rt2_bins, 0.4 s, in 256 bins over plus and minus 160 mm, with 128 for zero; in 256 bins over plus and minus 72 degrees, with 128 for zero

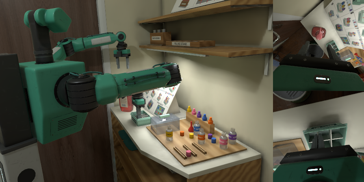R 585 6 846, -1 -1 -100, 44 90 -1, 2. L 699 253 1128, 1 -1 -100, 33 -94 1, 64. Base. Camera -316 -936 1347, 67 70 -25, 71 -70 -6

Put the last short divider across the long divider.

0 128 128 121 128 128 128 255 128 128 128 128 128 128 107 128 128 128
